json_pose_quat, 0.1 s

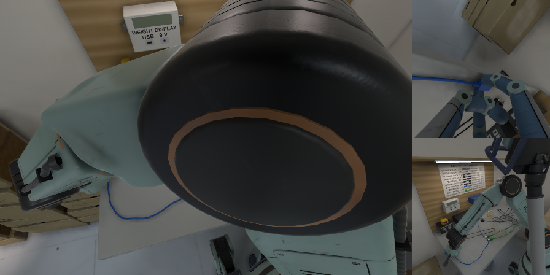R 354 402 864, 48 2 -87, 87 3 49, 20, tips 0 28 102, 13 2 145, -14 3 145. Base. Head -15 56. Camera 55 192 1371, 54 -14 -83, -26 -97 0
{"arm": {"position": [0.354, 0.402, 0.864], "rotation": [0.174, 0.671, 0.698, 0.181], "gripper": 0.020, "thumb": [0.000, 0.028, 0.102], "index": [0.013, 0.002, 0.145], "middle": [-0.014, 0.003, 0.145]}, "base": [0.000, 0.000, 0.000], "head": [-0.259, 0.976]}

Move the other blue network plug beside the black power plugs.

{"arm": {"position": [0.354, 0.400, 0.879], "rotation": [0.175, 0.676, 0.693, 0.179], "gripper": 0.005, "index": [-0.007, -0.001, 0.135], "middle": [0.005, 0.000, 0.135]}}
